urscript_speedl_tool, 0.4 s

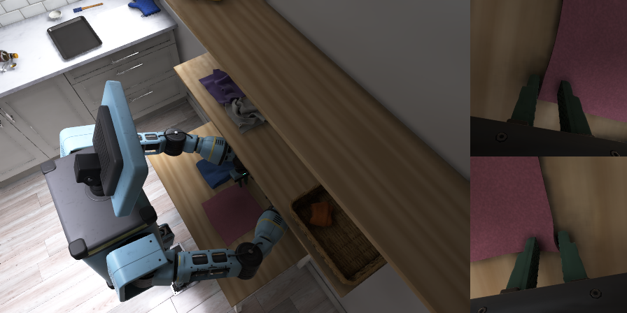R 137 1420 479, -16 97 15, 84 5 54, 23. L 23 1420 661, 6 98 -19, -85 -5 -53, 23. Base. Camera 2236, -1 87 50, 100 1 0

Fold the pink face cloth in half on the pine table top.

speedl(in_tool([0.000, -0.010, 0.000, 0.00, 0.01, 0.00]), a=5) # right
rq_move(223) # right
speedl(in_tool([0.001, 0.007, 0.000, 0.00, 0.00, 0.01]), a=5) # left
rq_move(224) # left
set_base([0.000, 0.000, 0.000])
